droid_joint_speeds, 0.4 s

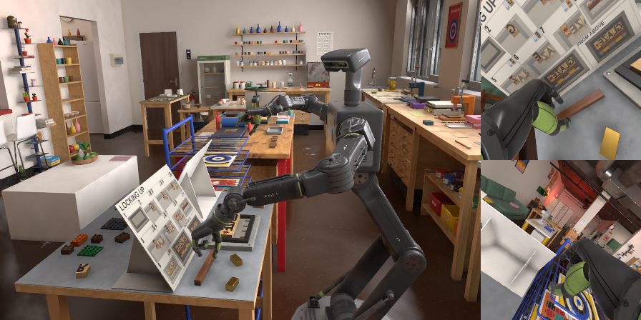R joints 102 74 -88 139 40 -66 74, 472 -226 319, 50 7 -86, 86 5 51, 37, tips 15 11 124, 15 82 126, 6 44 74, -10 40 66, -22 40 59. L joints 65 70 -78 73 90 -40 -7, 544 486 55, -1 -1 -100, -99 13 1, 20, tips 15 -22 124, 15 -71 125, 7 -43 75, -10 -40 66, -21 -39 59. Torso joints 458. Base. Camera 333 1561 657, 9 -96 -26, -100 -8 -2

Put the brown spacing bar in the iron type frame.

[0.00, 0.00, 0.00, 0.00, 0.00, 0.00, 0.00, 0.62, 0.000, 0.000, 0.000, 0.000, 0.000, 0.000, 0.000, 0.000, 0.000, 0.000, 0.000, 0.000, 0.000, 0.000, 0.000, -0.13, -0.11, 0.00, -0.16, 0.05, 0.13, -0.10, 0.80, 0.000, 0.000, 0.000, 0.000, 0.000, 0.000, 0.000, 0.000, 0.000, 0.000, 0.000, 0.000, 0.000, 0.000, 0.000, 0.000, 0.000, 0.000, 0.000]
